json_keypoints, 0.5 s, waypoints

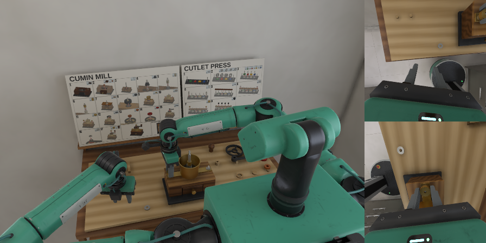R 549 156 121, 0 0 -100, 100 4 0, 27. L 414 359 164, 24 -8 -97, -30 -95 0, 40. Camera -290 343 932, 80 -23 -55, -27 -96 0
{"right": {"points": [549.0, 155.9, 241.2, 525.2, 155.1, 121.2, 572.6, 156.9, 121.2]}, "left": {"points": [386.2, 368.5, 280.3, 405.4, 330.9, 164.1, 423.5, 387.8, 164.0]}}

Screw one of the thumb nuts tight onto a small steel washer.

{"right": {"points": [548.6, 156.2, 241.2, 538.2, 174.8, 121.1, 559.9, 137.1, 121.3]}, "left": {"points": [386.1, 368.3, 280.2, 405.3, 330.8, 164.0, 423.4, 387.7, 164.0]}}
